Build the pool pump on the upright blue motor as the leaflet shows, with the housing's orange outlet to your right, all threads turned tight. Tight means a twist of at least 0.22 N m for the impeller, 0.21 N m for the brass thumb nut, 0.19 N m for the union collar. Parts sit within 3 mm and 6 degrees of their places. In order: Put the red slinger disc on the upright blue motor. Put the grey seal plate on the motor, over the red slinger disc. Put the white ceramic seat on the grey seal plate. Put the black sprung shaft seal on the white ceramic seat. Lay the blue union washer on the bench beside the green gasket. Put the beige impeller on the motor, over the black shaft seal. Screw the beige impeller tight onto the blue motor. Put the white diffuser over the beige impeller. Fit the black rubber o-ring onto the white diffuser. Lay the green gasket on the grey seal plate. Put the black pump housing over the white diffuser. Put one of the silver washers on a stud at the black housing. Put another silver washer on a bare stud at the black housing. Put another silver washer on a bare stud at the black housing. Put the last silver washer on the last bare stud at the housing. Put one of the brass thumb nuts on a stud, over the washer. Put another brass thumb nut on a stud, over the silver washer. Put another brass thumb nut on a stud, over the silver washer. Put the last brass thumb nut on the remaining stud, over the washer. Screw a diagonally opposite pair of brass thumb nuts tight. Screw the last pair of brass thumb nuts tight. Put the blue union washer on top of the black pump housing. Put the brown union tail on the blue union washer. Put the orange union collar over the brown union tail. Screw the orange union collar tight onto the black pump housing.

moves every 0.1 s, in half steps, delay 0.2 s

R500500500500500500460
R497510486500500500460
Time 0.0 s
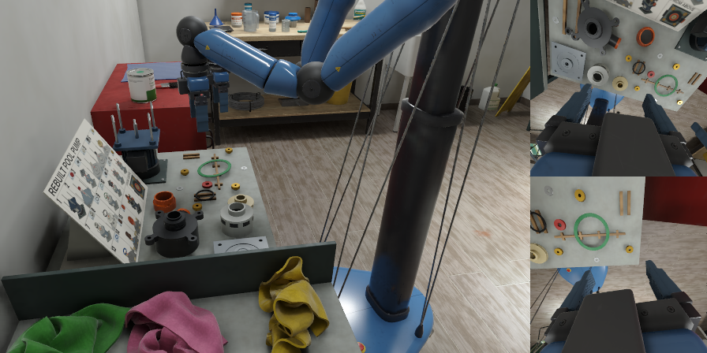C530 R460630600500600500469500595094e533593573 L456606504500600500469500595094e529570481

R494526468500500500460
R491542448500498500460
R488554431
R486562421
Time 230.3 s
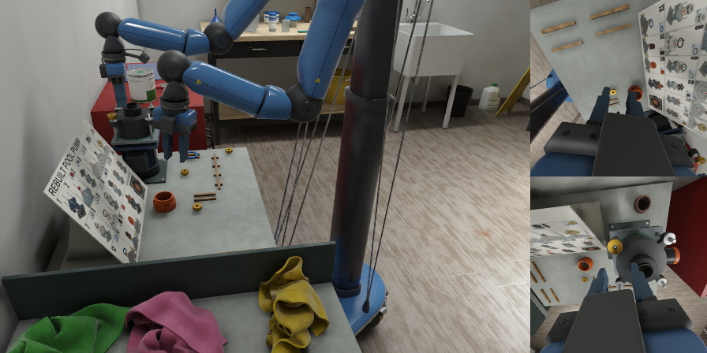C530 R393610557499600499474501597042e471572583 L443620481492600499404493525032e523586491

R602558527
R585582522502500494500
R567598519504500492500
R549608513
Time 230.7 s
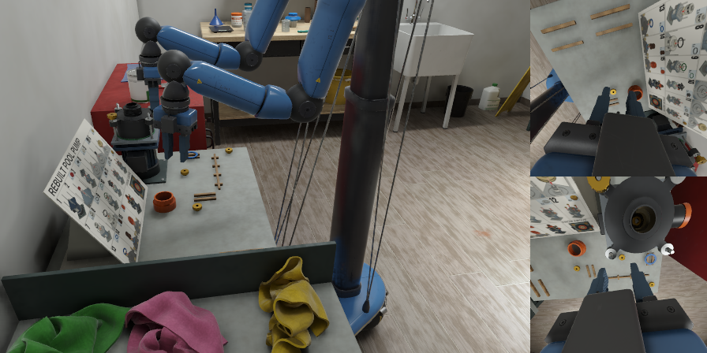C530 R418623564498600499474501597042e493584590 L443620481492600499404493525032e523586491

R535616510
R524618507
R518616505
R512610503
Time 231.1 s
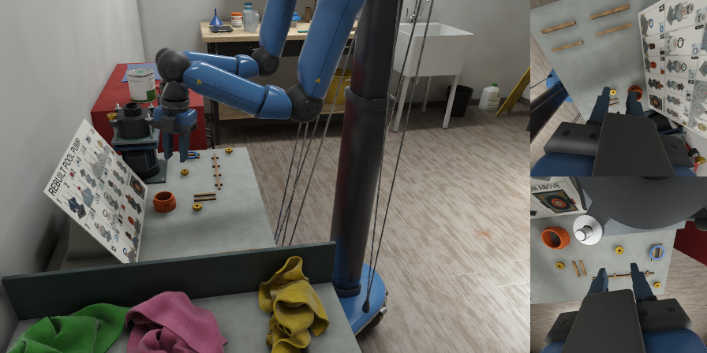C530 R426645566500600500474500597042e502587593 L443620481492600499404493525032e523586491

R506598502
R502578500
R500554500
R500524500
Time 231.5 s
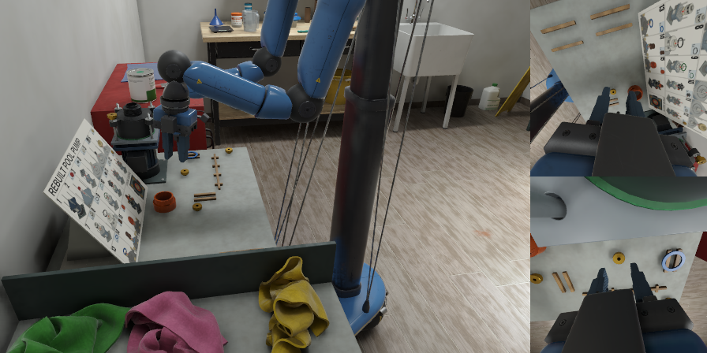C530 R428668567500600500474500597042e500586592 L443620481492600499404493525032e523586491

hold
hold
hold
R500500500
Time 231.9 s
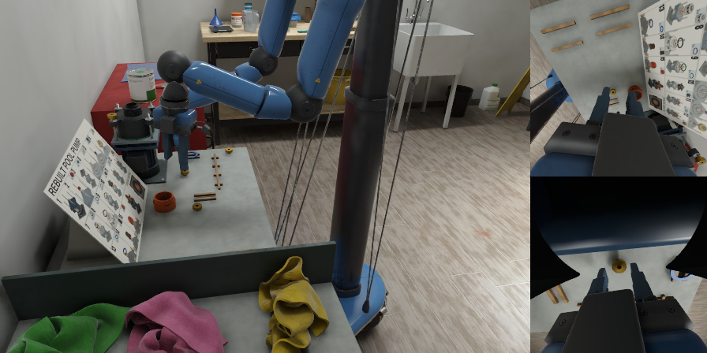C530 R428673567500600500474500597042e499586592 L443620481492600499404493525032e523586491

hold
hold
hold
R500516500
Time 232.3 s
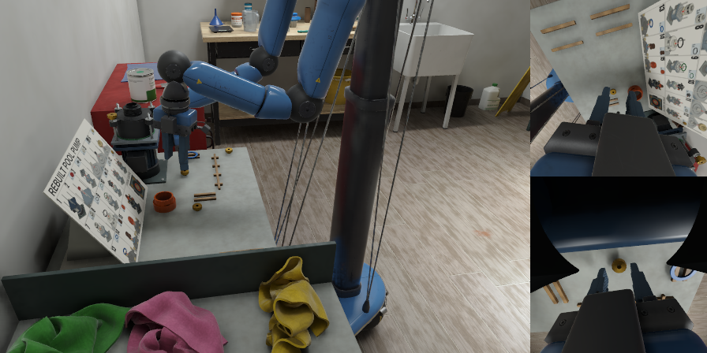C530 R428673567500600500474500597042e499586592 L443620481492600499404493525032e523586491

R502530502
R502532502
R500526500
R500514500
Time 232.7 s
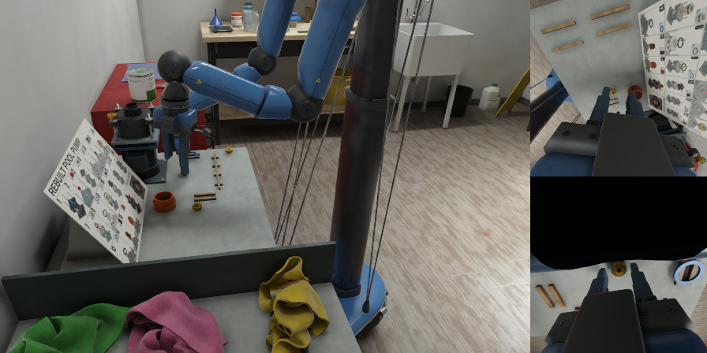C530 R429678567500600500474500597042e497585591 L443620481492600499404493525032e523586491

R502504500
hold
hold
R500498500500500500472
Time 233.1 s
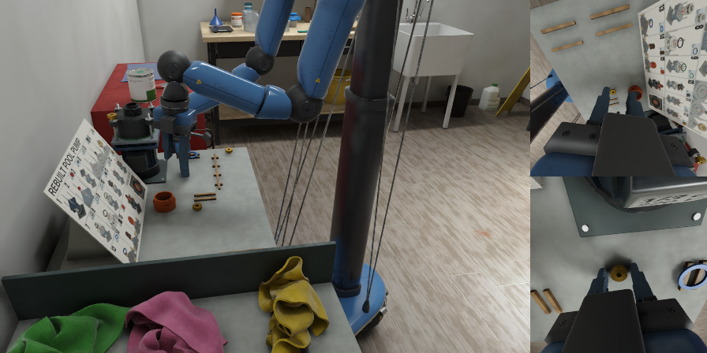C530 R429681567500600500474500597042e496585590 L443620481492600499404493525032e523586491

hold
hold
hold
R500500500
hold
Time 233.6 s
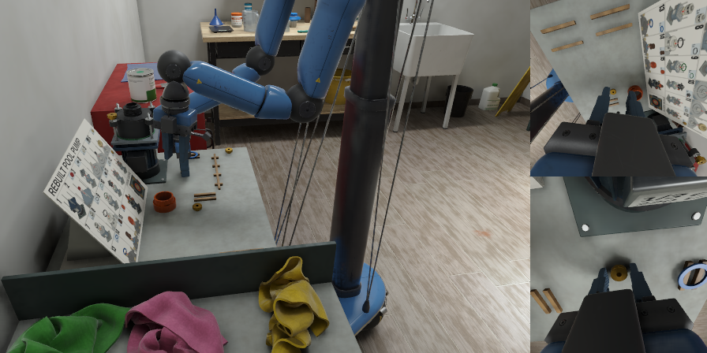C530 R429680567500600500474500597028e496585590 L443620481492600499404493525032e523586491

hold
hold
R500468500
R498432500
R498404502
